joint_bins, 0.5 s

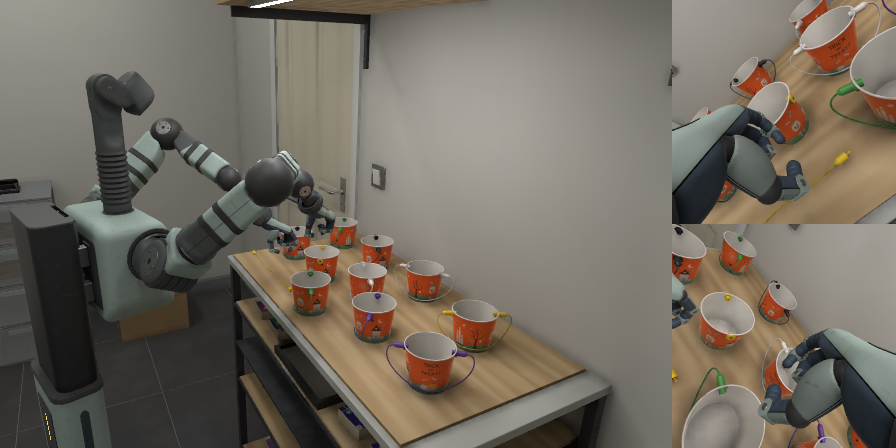R joints 153 43 46 115 52 -10 -16, 502 -194 212, 0 17 -99, 100 0 0, 14, tips 14 21 90, 14 58 92, 6 37 62, -9 33 55. L joints 138 4 50 107 33 1 2, 498 -48 121, -4 -16 -99, -96 26 0, 14, tips 14 -21 91, 14 -58 92, 6 -36 62, -8 -34 55. Torso joints 704. Base. Camera -340 -1141 677, 66 68 -32, 73 -69 2

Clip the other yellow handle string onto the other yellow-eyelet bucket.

128 128 128 128 128 128 128 46 128 128 128 128 128 128 128 128 128 128 128 128 123 122 129 122 126 128 128 45 128 128 128 128 128 128 128 128 128 128 128 128 128 128 128 128
